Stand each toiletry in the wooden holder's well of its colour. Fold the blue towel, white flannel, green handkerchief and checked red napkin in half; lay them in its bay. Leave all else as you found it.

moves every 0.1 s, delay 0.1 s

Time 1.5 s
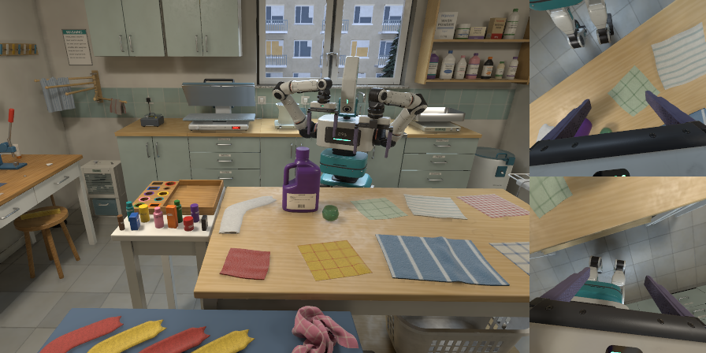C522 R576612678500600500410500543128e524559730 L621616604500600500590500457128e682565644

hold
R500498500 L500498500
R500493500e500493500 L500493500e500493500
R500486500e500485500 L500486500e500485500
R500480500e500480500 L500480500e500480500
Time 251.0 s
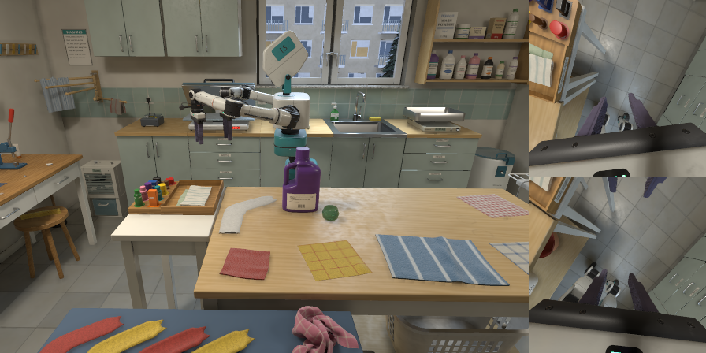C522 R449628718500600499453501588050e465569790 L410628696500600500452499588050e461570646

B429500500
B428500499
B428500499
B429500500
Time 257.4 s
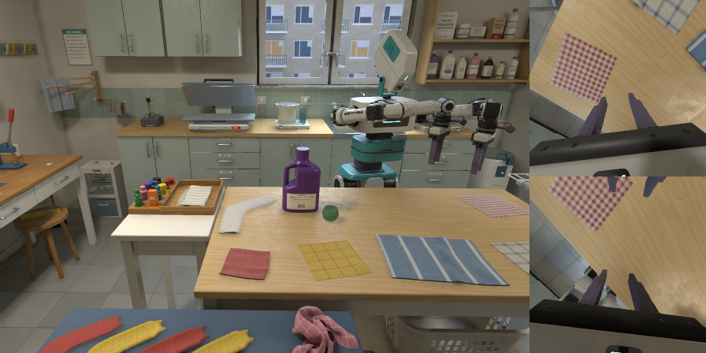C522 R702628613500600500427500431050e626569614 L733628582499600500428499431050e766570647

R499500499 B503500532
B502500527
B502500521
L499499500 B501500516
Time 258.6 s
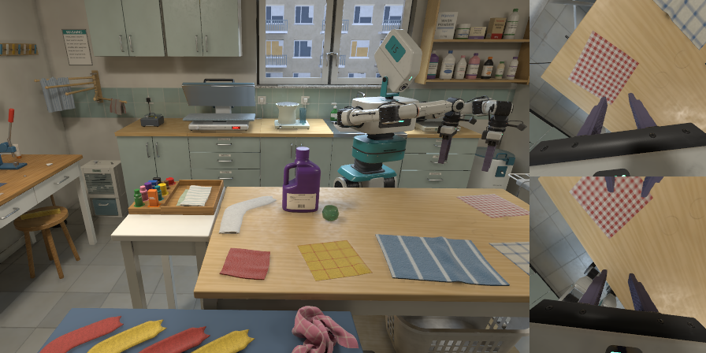C522 R713628616500600500435500424050e639569608 L748628590500600500437499422050e774570660

R482504477498507499500
R479504471498509499500
R477504469497510498503
R476504468497510498500
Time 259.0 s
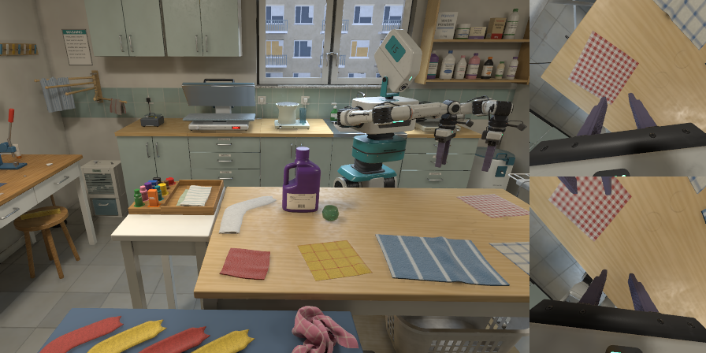C522 R705630605502600496427499432050e630570605 L748628590500600500437499422050e774570660

R476504467497510499500
R476505468497510499500
R476505468497510499504
R475504468497511499500
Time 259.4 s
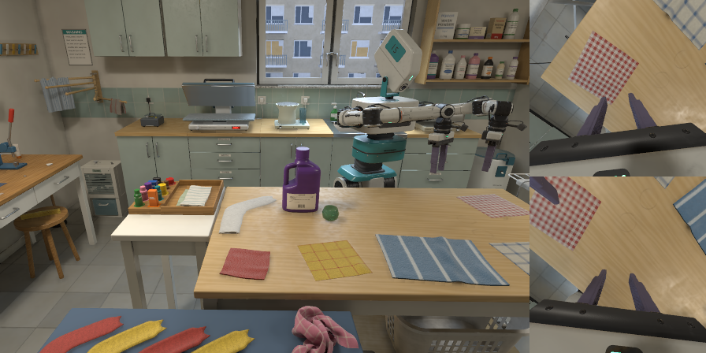C522 R694632590504600491417498444054e618571602 L748628590500600500437499422050e774570660

R476503467496511498500
R476504468496510498500
R475504468497510499500
R476504467497510499500
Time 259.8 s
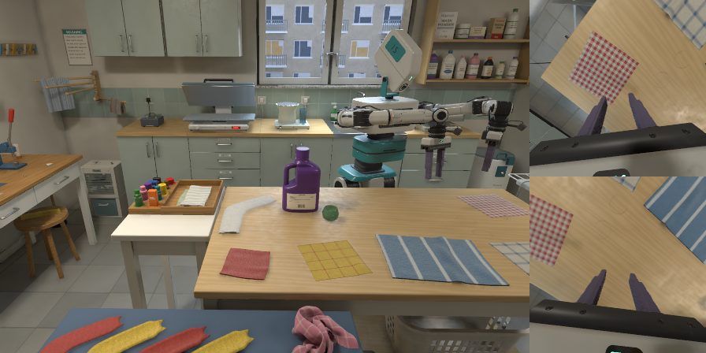C522 R683634576505599486409498459054e607573601 L748628590500600500437499422050e774570660

R476504467497510499503
R475504468497510499500
R476505468496510498500
R478506468496510498500
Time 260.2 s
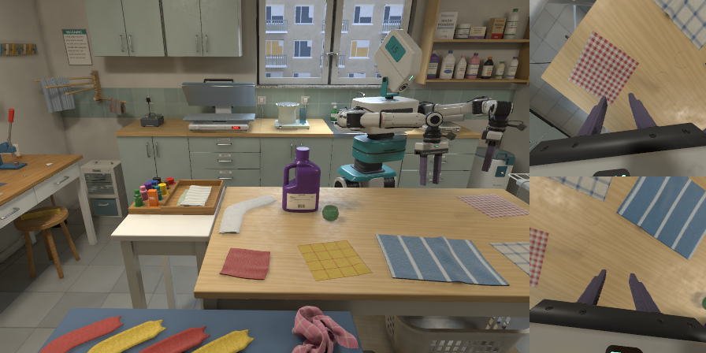C522 R672635561504598481404499474056e600575601 L748628590500600500437499422050e774570660

R478507467497510499500
R480509466497509499500
R483512466496509499500
R485514466495508500500
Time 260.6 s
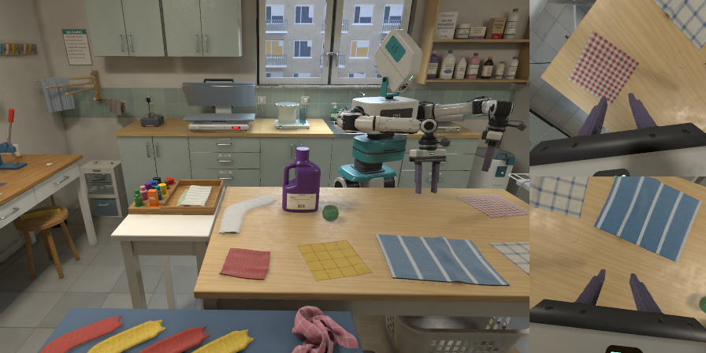C522 R663639546503597476401500488057e596577601 L748628590500600500437499422050e774570660

R486516466495508500503
R487517466495508500500
R488518466495507500500
R490520467496507500500
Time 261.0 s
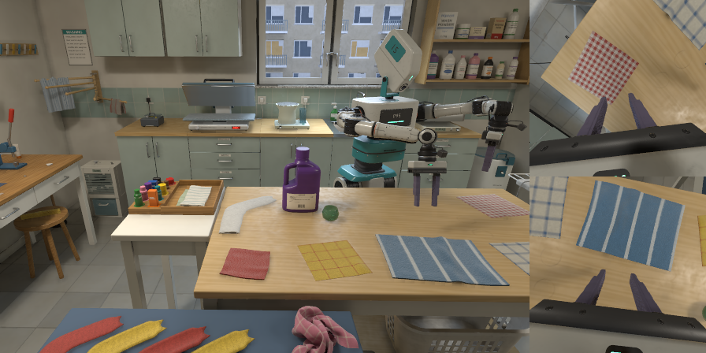C522 R656646531500595469400500501060e598581600 L748628590500600500437499422050e774570660

R491521468496507500500
R492521473496505500500
R494521478
R496519482499501500500
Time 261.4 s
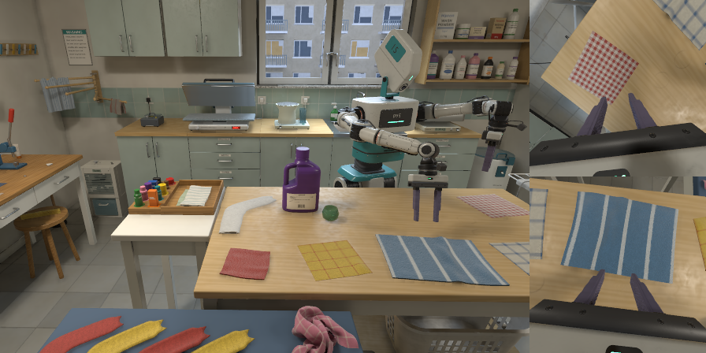C522 R652656518497594465400500509060e605587599 L748628590500600500437499422050e774570660

R499516487
R500511491
R499508495
hold
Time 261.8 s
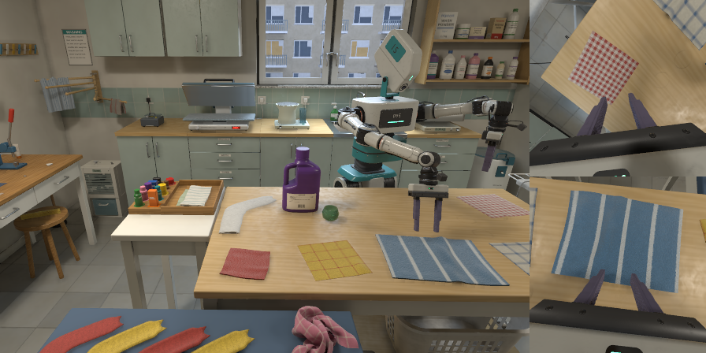C522 R652662513497594465400500510060e613592599 L748628590500600500437499422050e774570660

R501501499
hold
hold
R500504500
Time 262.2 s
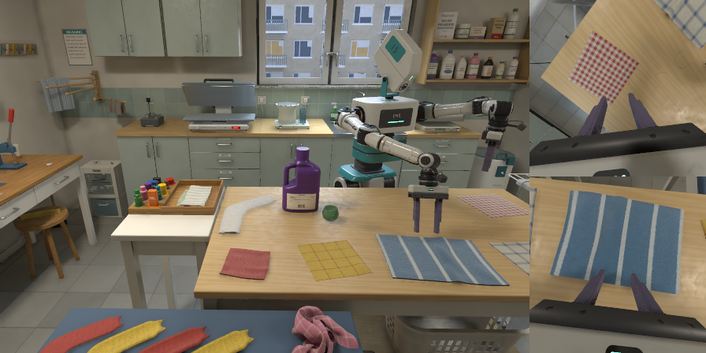C522 R652663512497593464400500510060e614592600 L748628590500600500437499422050e774570660

R500508500
R501512500
R502513499
R502511499
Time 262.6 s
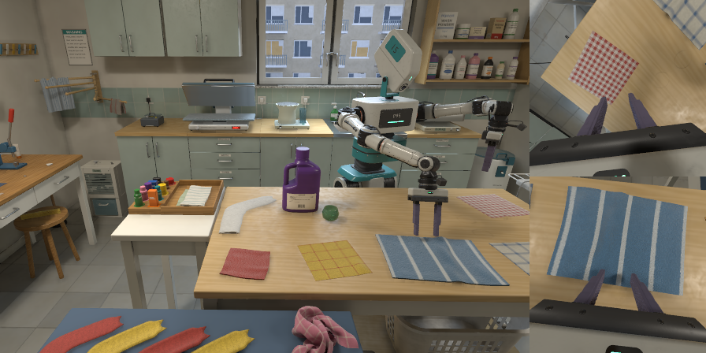C522 R652667512497593465400500510060e615594600 L748628590500600500437499422050e774570660

R501507500
R500504500
hold
hold
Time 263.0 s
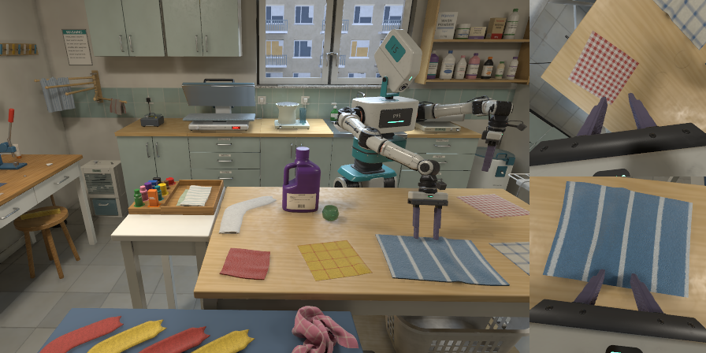C522 R652670512497593464400500510060e617596600 L748628590500600500437499422050e774570660

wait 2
R500501500
R500502500
hold
R500501500
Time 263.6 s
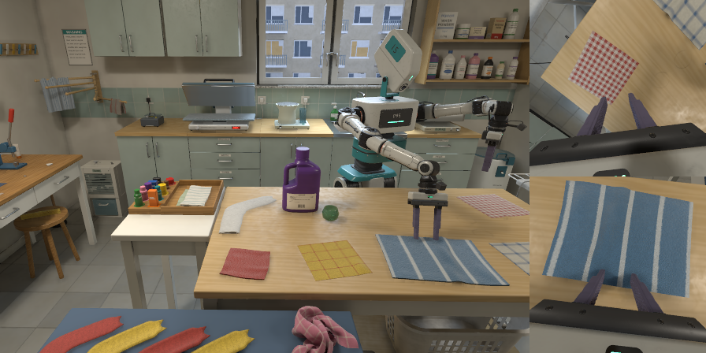C522 R652670512497593464400500510060e617596600 L748628590500600500437499422050e774570660

R500502500500500500497
R500502500500500500509
hold
R500502500
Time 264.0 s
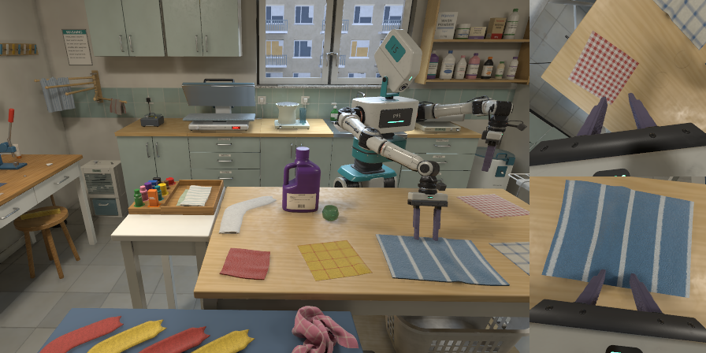C522 R653671512497593464400500510057e617596600 L748628590500600500437499422050e774570660

hold
R500502500
R500503500
R500503500500500501490
R500503500500500501490
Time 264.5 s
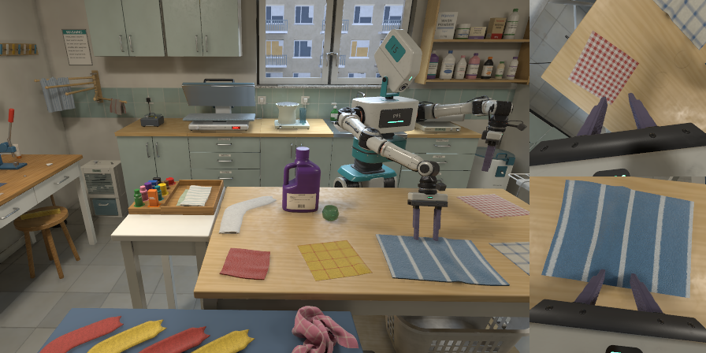C522 R653671512497593464400500510059e617597600 L748628590500600500437499422050e774570660

R500503500500500500490
hold
hold
R499502500500500500503
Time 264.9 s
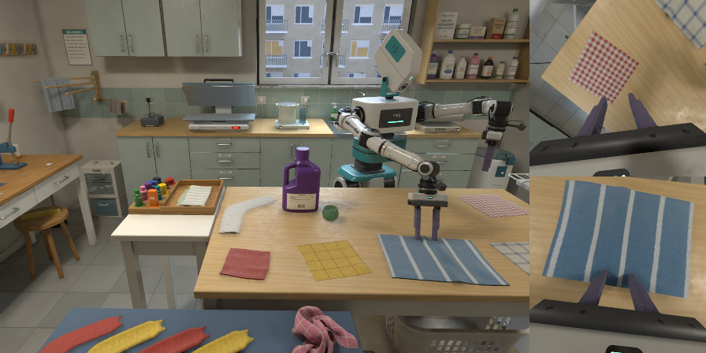C522 R653671512497593464400500510049e617597600 L748628590500600500437499422050e774570660

R499502500500500500494
R499503500
R500503500501500500490
R500503500501500500490
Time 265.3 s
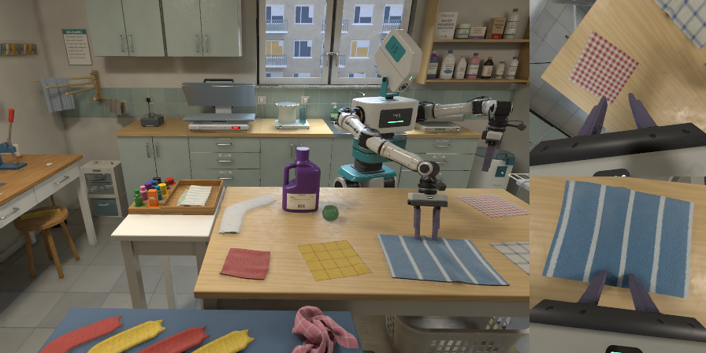C522 R653671512497593464400500510052e616596600 L748628590500600500437499422050e774570660

R500503500500500501490
R500503500500500501503
R499503500500500500493
hold
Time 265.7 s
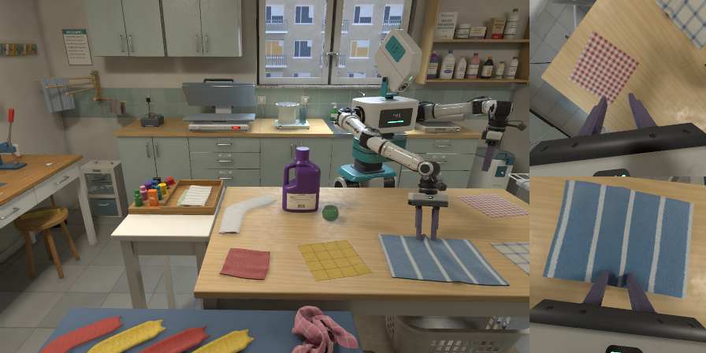C522 R653671512496593464400500510042e618597600 L748628590500600500437499422050e774570660

R500503500500500500490
R500503500501500500490
hold
hold
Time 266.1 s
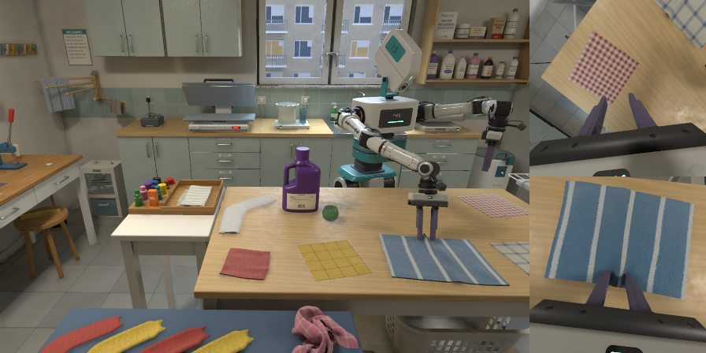C522 R653671512497593464400500510036e618597600 L748628590500600500437499422050e774570660

R499503501500500501492
hold
hold
hold
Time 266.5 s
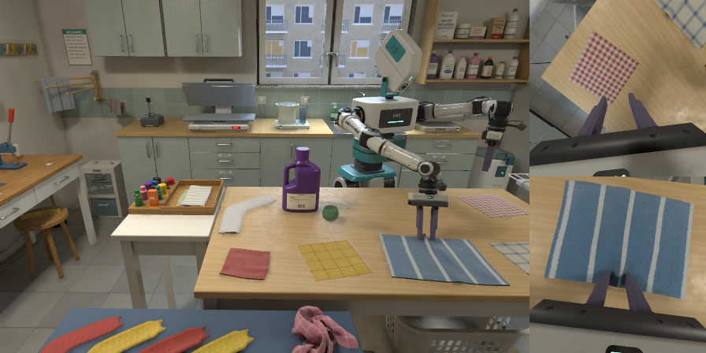C522 R653671512496593464400500510036e618597600 L748628590500600500437499422050e774570660

hold
hold
R500503500500500500493
hold
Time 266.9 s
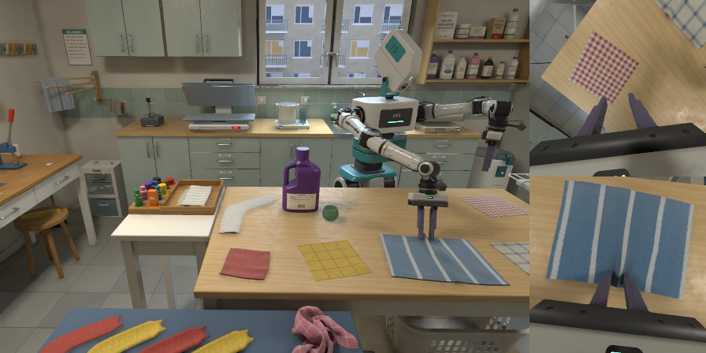C522 R653671512496593464400500510028e617597600 L748628590500600500437499422050e774570660

hold
hold
R499503501501500500492
hold
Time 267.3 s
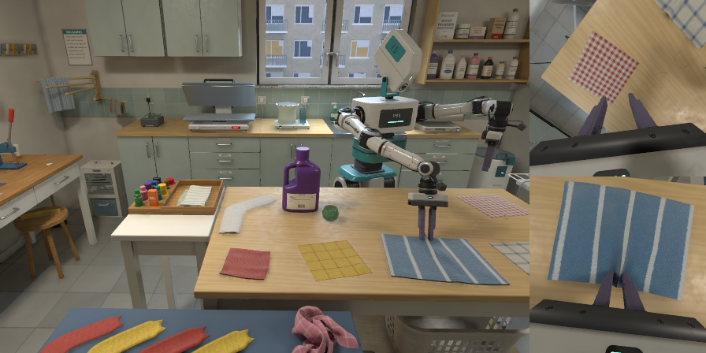C522 R653671512496593464400500510014e617597600 L748628590500600500437499422050e774570660

hold
hold
R500503500500500500494
hold
hold
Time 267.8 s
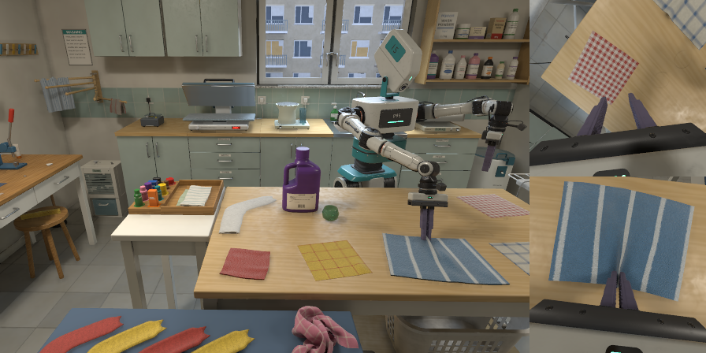C522 R653671512497593464400500510007e617597600 L748628590500600500437499422050e774570660

R500504500
hold
R500503500
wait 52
R500504500500500500497
hold
hold
hold
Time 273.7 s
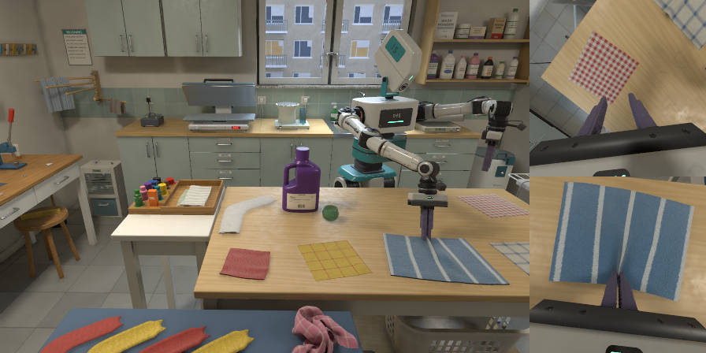C522 R653671512497593464400500510005e617597600 L748628590500600499437499422050e774570660

hold
R500504500501500500497
hold
hold
R500502504
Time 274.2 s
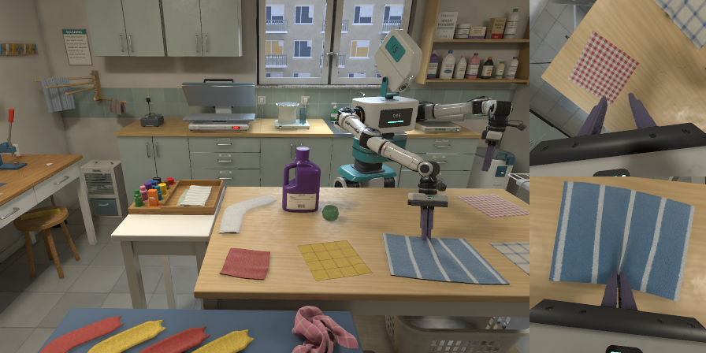C522 R653671512497593464400500510005e618597600 L748628590500600499437499422050e774570660

R500501508
R501500514
R502498520
R502498525
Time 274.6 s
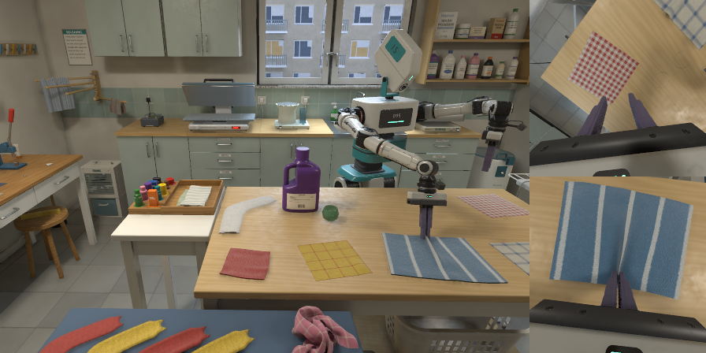C522 R653671515497593464400500510005e612596600 L748628590500600500437499422050e774570660

R501499528
R501499529
R501500529
R502501528
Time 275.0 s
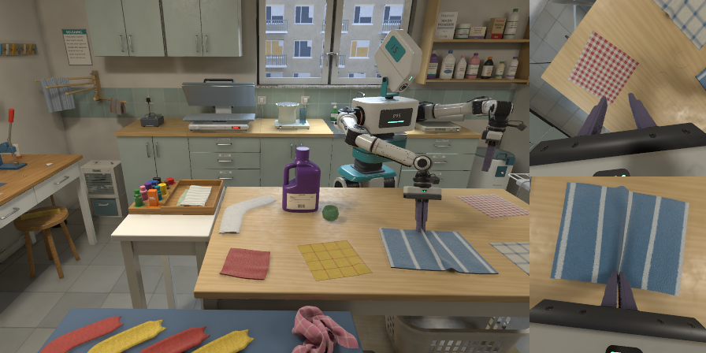C522 R653670527497593464400500510005e600593600 L748628590500600500437499422050e774570660

R502500528
R502500528
R502500528
R502500528
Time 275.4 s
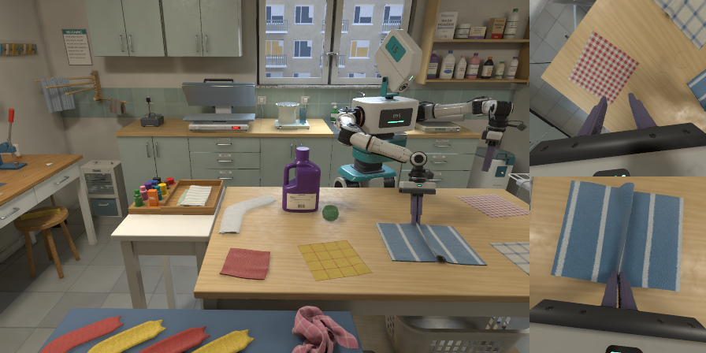C522 R654670540497593464400500510005e593591601 L748628590500600500437499422050e774570660

R501500528
R501501529
R502501529
R502500528
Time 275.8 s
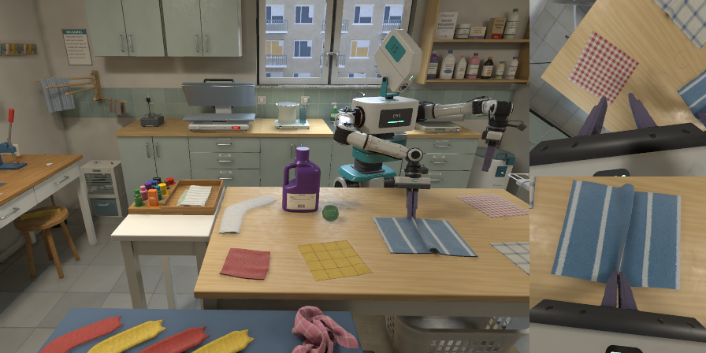C522 R655670552497593464400500510005e588591602 L748628590500600500437499422050e774570660

R501500528
R502500528
R502501528
R502501528
